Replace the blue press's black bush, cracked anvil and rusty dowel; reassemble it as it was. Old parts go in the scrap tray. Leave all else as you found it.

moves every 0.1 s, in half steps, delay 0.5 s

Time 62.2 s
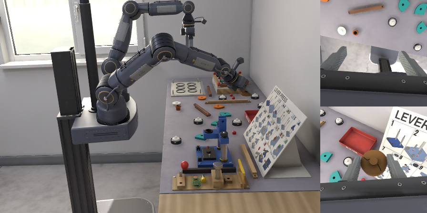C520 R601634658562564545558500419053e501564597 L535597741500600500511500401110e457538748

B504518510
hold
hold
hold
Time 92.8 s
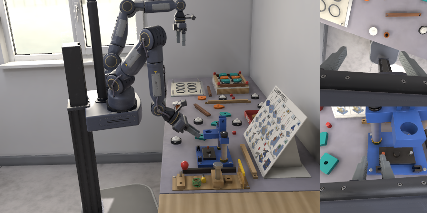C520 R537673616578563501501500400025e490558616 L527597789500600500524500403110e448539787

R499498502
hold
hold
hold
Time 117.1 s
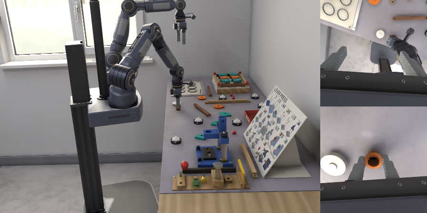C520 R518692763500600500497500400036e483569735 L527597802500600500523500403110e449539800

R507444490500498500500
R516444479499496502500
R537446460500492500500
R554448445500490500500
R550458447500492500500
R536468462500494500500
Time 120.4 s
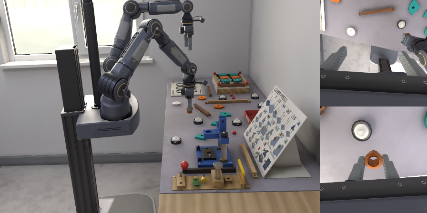C520 R533673691500600500491500400036e485557667 L536597741500600500510500401110e458539749

B491459482
B493470487
B496481492
B499492496
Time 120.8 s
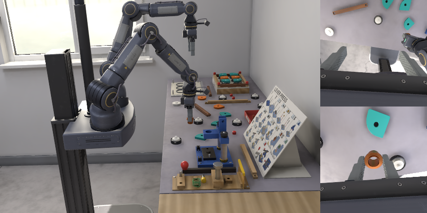C520 R530673660500600500484500401036e482557642 L538597710500600500503500400110e460539727

hold
hold
hold
hold
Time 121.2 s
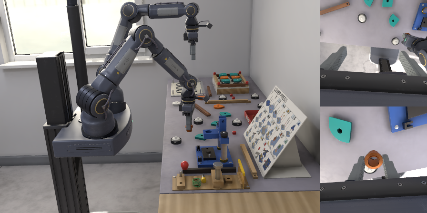C520 R527673638500600500480500402036e478557621 L537596687500600500498500400110e461539706

hold
hold
hold
R506486485
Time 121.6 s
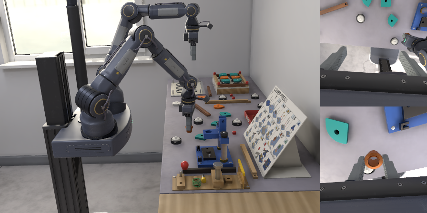C520 R528673637500600500479500402036e477557619 L538597687500600500498500400110e461539704

R514472468
R527456445
R535446431
R540436420
R541434418
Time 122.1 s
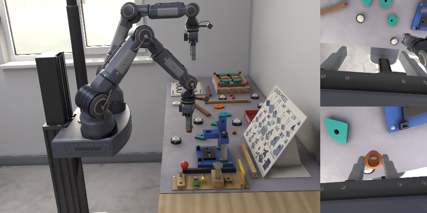C520 R528673637500600500479500402036e477557619 L537597687500600500498500400110e461539704

R541438418
R543444417
R539466422
R532490434
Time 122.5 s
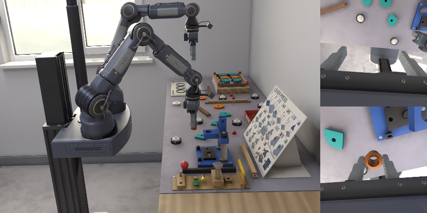C520 R534664626500600500479500402036e477553611 L537597687500600500498500400110e461539704

R520512457
R511522478
R502518494
hold
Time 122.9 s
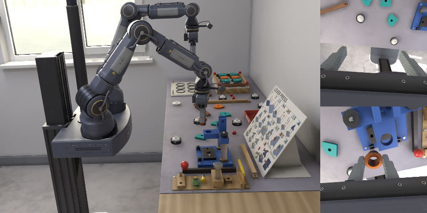C520 R543652609500600500479500402036e478550600 L537597686500600500498500400110e461539704

hold
hold
R498506499
R498514499501500498500
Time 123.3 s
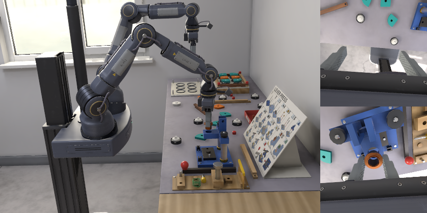C520 R547655601500600500479500402036e482552596 L537597686500600500498500400110e461539704

R497518500
R497514500
hold
hold
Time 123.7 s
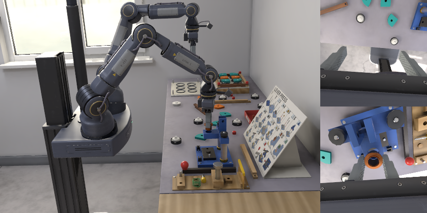C520 R547655601500600500479500402036e482552596 L537597686500600500498500400110e461539704

hold
R498512499
R498522499
R497530500
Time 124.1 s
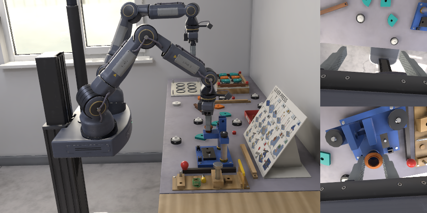C520 R547658602501600500479501402036e483553596 L537597686500600500498500400110e461539704

R496532499
R496530499
hold
hold
hold
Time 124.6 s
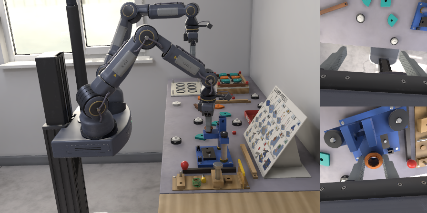C520 R547660601501600500479501402036e484554596 L537597686500600500498500400110e461539704

R496508499
R496500499499500502512
R496498499
hold
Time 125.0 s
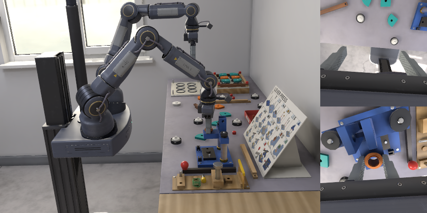C520 R547662601501600500479501402036e485555596 L537597686500600500498500400110e461539704

hold
R498496499
R498486499
R498476499
R498480499
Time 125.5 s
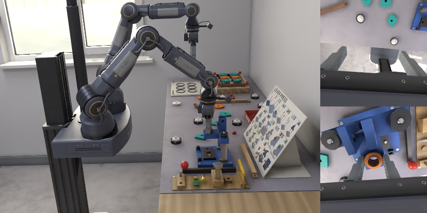C520 R547662602501600500479500402046e485555596 L538597686500600500498500400110e461539704

hold
R498498499
R498498499502500501480
hold
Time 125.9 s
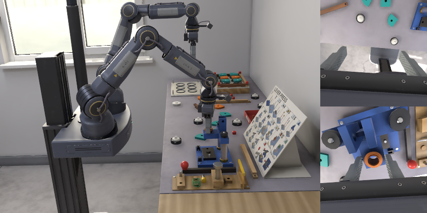C520 R547660601500600500479500402048e484554596 L537597686500600500498500400110e461539704

hold
hold
hold
R497500500
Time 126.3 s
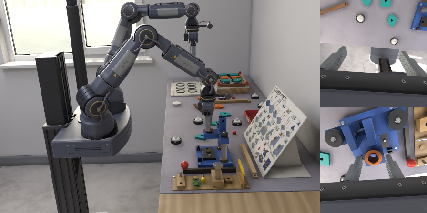C520 R547658601500600500479500402048e483553596 L537597686500600500498500400110e461539704

hold
R497508500
R498518499
R498524499
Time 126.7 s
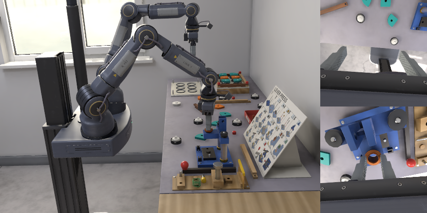C520 R547658601500600501479500402028e484553595 L537597686500600500498500400110e461539704

R498526499
R498536499
R498538499
R498532499
hold
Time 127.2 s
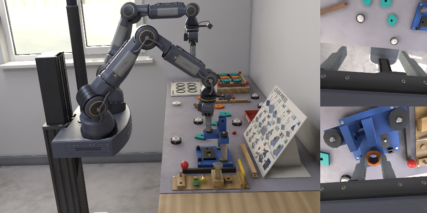C520 R547660602500600501479501402028e484554596 L537597686500600500498500400110e461539704

hold
R498516499
R498500499
R497482498500500500500
